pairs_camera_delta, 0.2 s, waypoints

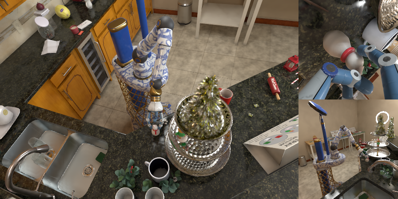R 36 157 1132, -1 99 11, -17 11 -98, 36, tips 0 28 102, 23 12 150, -22 11 150. Base. Camera 1110, -12 -58 -81

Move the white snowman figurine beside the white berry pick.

position x=+4 y=-7 z=+2 rotation rx=+0.7 ry=+8.7 rz=+13.2 grip=-15 thumb thumb_x=+0 thumb_y=+0 thumb_z=-1 index index_x=-6 index_y=+0 index_z=-1 middle middle_x=+5 middle_y=+0 middle_z=-1 | base forward=+0 left=+0 turn_left=+0.0
